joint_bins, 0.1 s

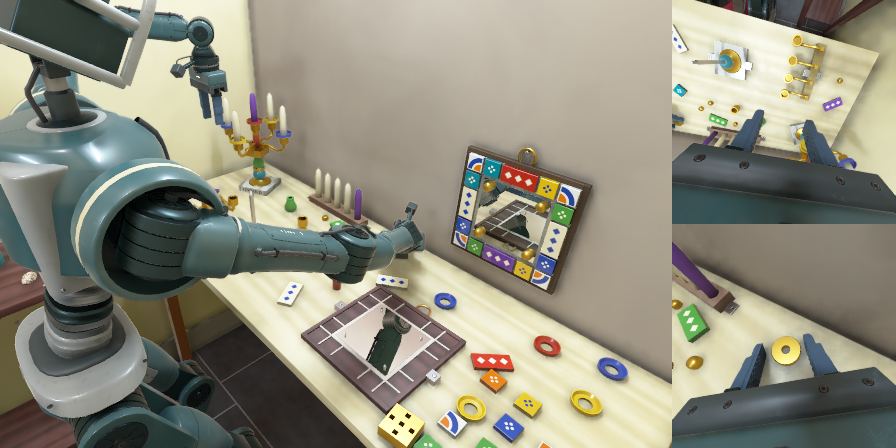R joints 64 13 -87 31 -57 28 -57, 705 -92 17, 54 54 -65, 70 -71 0, 53. L joints -25 127 31 103 122 -83 29, 420 340 336, 0 0 -100, 0 100 0, 55. Torso joints 406. Base. Camera -93 -714 707, 57 63 -53, 74 -67 1

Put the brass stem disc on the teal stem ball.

128 128 128 128 128 128 127 77 128 128 128 128 128 128 128 128 128 128 128 128
